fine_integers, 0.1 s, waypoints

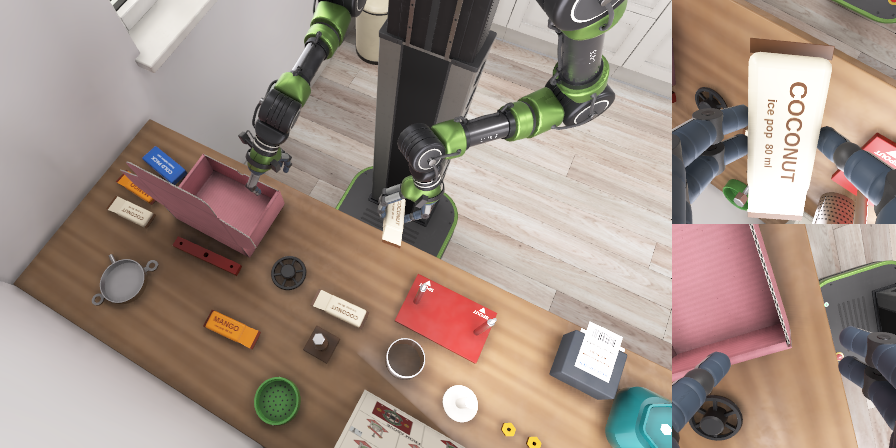R 310 -242 950, -2 -9 -100, -98 21 0, 77, tips 0 -47 146, 12 47 147, -12 47 147. L 262 93 976, 30 -33 -89, -24 88 -41, 43, tips 0 30 145, 12 -30 146, -12 -30 146. Base. Camera 691 223 1965, -32 -23 -92, -48 87 -5
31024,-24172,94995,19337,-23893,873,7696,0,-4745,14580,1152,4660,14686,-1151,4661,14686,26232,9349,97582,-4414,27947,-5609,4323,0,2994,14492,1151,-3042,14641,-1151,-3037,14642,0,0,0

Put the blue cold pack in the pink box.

31067,-24107,95084,19310,-23876,935,7751,0,-4771,14579,1151,4694,14685,-1151,4694,14685,26250,9341,97587,-4464,27942,-5557,2853,0,1955,14229,1152,-2225,14466,-1151,-2220,14466,973,-6101,-34
